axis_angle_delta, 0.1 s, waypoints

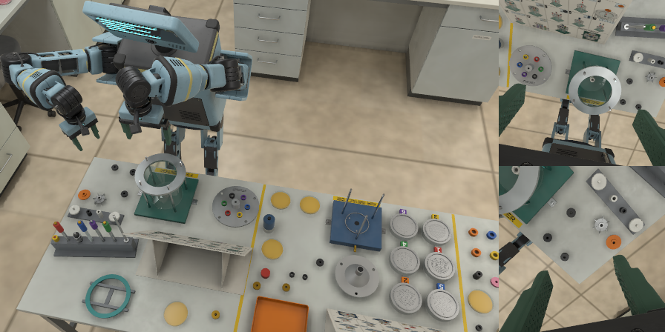R 394 -207 383, -1 1 -100, 86 -50 -1, 63. L 494 98 592, 1 0 -100, 0 -100 0, 110. Base. Camera 1214 542 1539, -58 -11 -81, -20 98 0

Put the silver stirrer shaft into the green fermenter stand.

right position: 1.3 1.7 -0.4; rotation: 0.51 -0.86 0.02 0.5; gripper: 3.7
left position: -0.9 0.9 -1.9; rotation: -0.67 0.74 -0.09 0.3
base: -0.1 0.0 0.0
